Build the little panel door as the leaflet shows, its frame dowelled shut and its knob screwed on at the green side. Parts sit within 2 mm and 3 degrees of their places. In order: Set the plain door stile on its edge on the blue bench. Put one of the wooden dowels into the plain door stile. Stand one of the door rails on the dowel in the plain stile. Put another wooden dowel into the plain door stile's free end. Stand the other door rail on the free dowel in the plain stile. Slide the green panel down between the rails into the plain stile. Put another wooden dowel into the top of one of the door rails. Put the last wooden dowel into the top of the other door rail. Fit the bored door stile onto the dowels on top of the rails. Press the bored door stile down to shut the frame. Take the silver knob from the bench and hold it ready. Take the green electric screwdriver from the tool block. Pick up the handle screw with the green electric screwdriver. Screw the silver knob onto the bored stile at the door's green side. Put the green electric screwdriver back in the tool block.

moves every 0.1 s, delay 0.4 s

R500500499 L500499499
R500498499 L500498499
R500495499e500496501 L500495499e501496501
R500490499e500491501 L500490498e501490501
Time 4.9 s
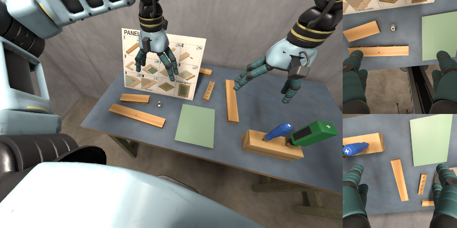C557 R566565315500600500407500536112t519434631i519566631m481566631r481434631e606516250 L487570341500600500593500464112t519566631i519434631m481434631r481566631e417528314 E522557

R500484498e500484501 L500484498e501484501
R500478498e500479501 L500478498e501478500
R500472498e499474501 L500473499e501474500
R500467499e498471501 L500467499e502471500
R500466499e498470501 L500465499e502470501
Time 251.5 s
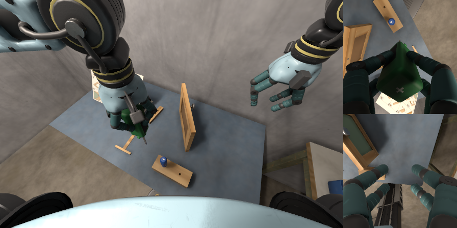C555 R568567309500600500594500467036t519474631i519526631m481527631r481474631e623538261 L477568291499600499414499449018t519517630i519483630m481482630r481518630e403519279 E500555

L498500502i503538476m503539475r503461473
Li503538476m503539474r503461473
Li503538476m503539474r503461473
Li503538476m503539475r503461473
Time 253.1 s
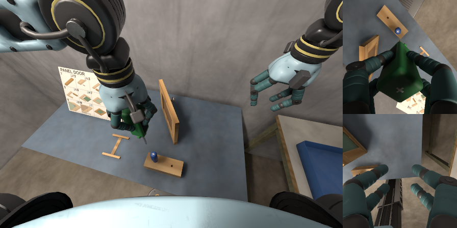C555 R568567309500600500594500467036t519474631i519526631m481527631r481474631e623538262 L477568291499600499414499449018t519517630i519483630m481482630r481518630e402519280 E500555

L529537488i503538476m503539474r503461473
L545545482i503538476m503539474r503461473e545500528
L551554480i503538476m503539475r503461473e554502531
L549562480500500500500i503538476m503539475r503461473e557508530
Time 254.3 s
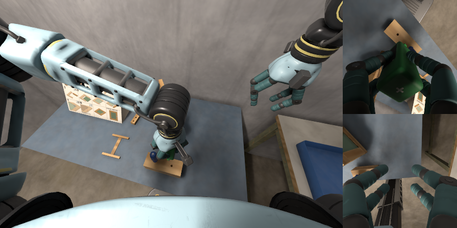C555 R567567309500600500594500467036t519474631i519526631m481527631r481474631e622538262 L500604284498600499414497449018t519517630i519483630m481482630r481518630e429525297 E500555

Li503537476m503539475r503461473
Li503537476m503539475r503461473
Li503538476m503539475r503461473
Li503538476m503539474r503461473
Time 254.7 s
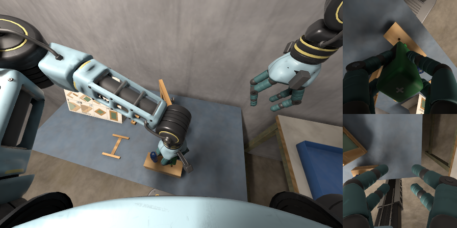C555 R568568309500600501594500467036t519474631i519526631m481527631r481474631e622538262 L501615283498600499414498449018t519517630i519483630m481482630r481518630e434530299 E500555

Li503538476m503539475r503461473
L500501499i503537476m503539475r503461473
L500506500i503537476m503539475r503461473
L500511500i503538476m503539475r503461473
L499516500i503538476m503539474r503461473
L499522499i503538476m503539475r503461473
L499527499i503537476m503539475r503461473
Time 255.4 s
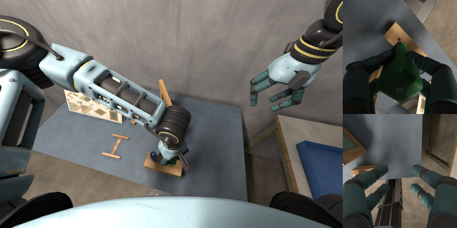C555 R568568309500600500594500467036t519474631i519526631m481527631r481474631e622538262 L501615283499600499414498449018t519517630i519483630m481482630r481518630e434530299 E500555

L499531498i503537476m503539475r503461473
L499532498i503538476m503539475r503461473
L499528498i503538476m503539474r503461473
L499521499i503537476m503539475r503461473
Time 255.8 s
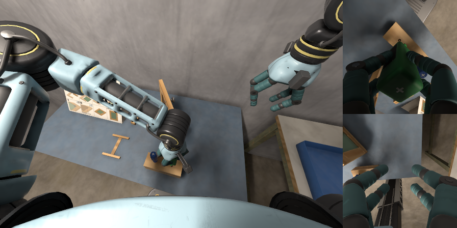C555 R568568309500600500594500467036t519474631i519526631m481527631r481474631e622538262 L501620283498600499414498449018t519517630i519483630m481482630r481518630e435533300 E500555

L499513499i503537476m503539475r503461473
Li503537476m503539475r503461473
Li503538476m503539474r503461473
Li503538476m503539474r503461473
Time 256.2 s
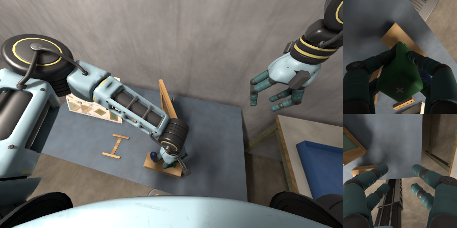C555 R568568309500600501594500467036t519474631i519526631m481527631r481474631e622538262 L501630283498600499414498449018t519517630i519483630m481482630r481518630e438538302 E500555

Li503537476m503539475r503461473
Li503537476m503539475r503461473
L499500499t499479491i502535480m502536478r502463477
L499499499t499490497i502517493m502518493r502482492
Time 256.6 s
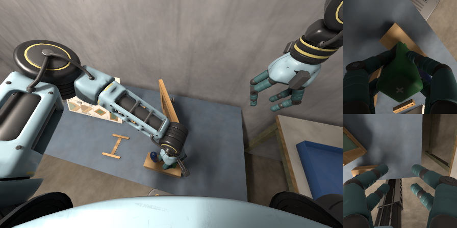C555 R568568309500600500594500467036t519474631i519526631m481527631r481474631e622538262 L501634283499600499414498449018t519517630i519483630m481482630r481518630e439540302 E500555

Lt500501500i500499500m500499500r500501500
L499497499t500503500i500498500m500497500r500503500
Lt500504500i500496500m500496500r500504500
L499497499t500513500i500487500m500487500r500513500
L499497499t500519500i500481500m500482500r500518500
L499491499t500515500i500485500m500486500r500514500
L499482499t500507500i500493500m500493500r500507500
L499471499m500499500
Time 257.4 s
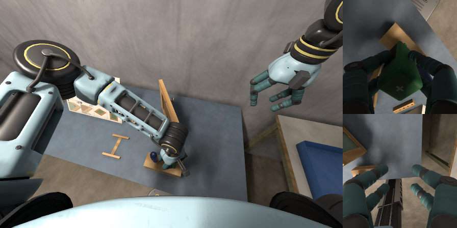C555 R567568309500600500594500467036t519474631i519526631m481527631r481474631e622538262 L502634283499600499414498449026t519521630i519479631m481478631r481522631e439540302 E500555

L499462498t500499500
L499455495e489475493
L499450491e489472492
L499445484e490471490
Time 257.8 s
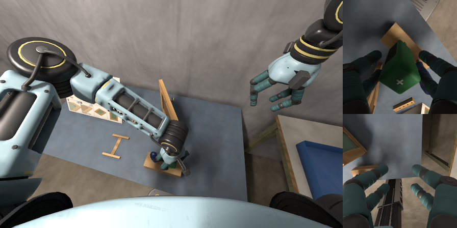C555 R568568309500600500594500467036t519474631i519526631m481527631r481474631e622538262 L501630283499600499414498449057t519537631i519464631m481463631r481536631e438539302 E500555

L499441476e492470489
L498444474
L498451475
L498466482
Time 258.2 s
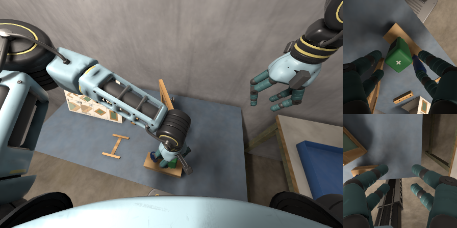C555 R568567309500600500594500467036t519474631i519526631m481527631r481474631e622538262 L502616282499600500414499449056t519536631i519464631m481464631r481536631e435532300 E500555

L499481489
hold
hold
hold
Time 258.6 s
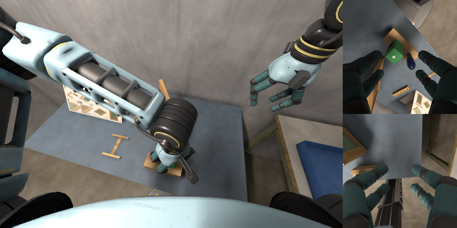C555 R568567309500600500594500467036t519474631i519526631m481527631r481474631e622538263 L502600275499600500414499449056t519536631i519464631m481464631r481536631e432523297 E500555

hold
L489495504500487500500
L477491509500473500500
L463485516501456500500e454489482
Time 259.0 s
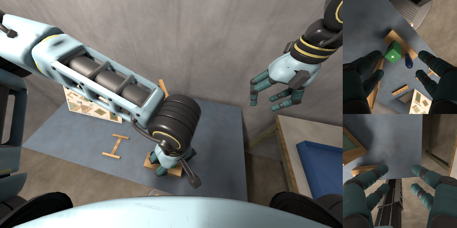C555 R568568309500600500594500467036t519474631i519526631m481527631r481474631e622538262 L502596273499600499414498449056t519536631i519464631m481464631r481536631e432521296 E500555

L453481521501445500500e443488474
L448478523501438500500e438489467
L446477524501434500500e438494463
L445477524501433501500e441497459
